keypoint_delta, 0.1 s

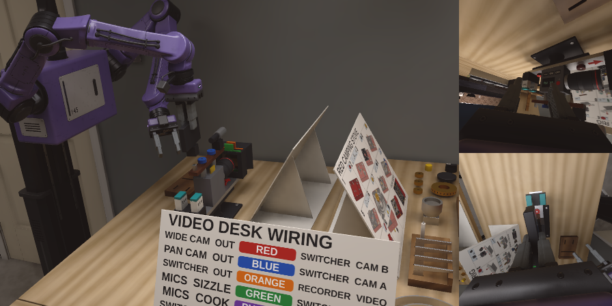R -145 407 1246, 4 100 -1, -96 4 29, 15. L -243 561 1448, 23 67 -70, 95 0 31, 50. Base. Camera 755, -3 37 93, 100 8 0

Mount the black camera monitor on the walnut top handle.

R508518498477502506505499501 L500500500 B500500500
